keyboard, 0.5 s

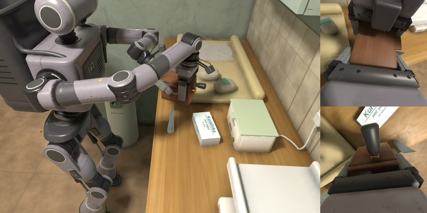R 110 561 764, 0 100 0, -46 0 -89, 94. L 60 548 790, 75 53 -38, -46 0 -89, 94. Camera 708, 0 65 76, 100 0 0

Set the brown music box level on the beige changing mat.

R> r2 L> x40
